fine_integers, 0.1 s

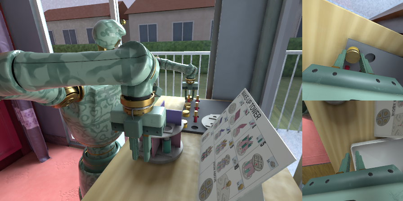R 532 -338 210, -1 0 -100, 97 23 -1, 17. L 420 527 35, 0 0 -100, 96 29 0, 39. Base. Camera 704 -593 469, -45 82 -37, 88 47 -4
53240,-33786,21043,-19473,-24569,71,1678,42050,52689,3511,18668,25266,-8,3917,0,0,0

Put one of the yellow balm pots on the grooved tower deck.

53167,-33811,21521,-19474,-24569,71,1678,42045,52600,3995,18674,25274,121,3629,5,-17,4
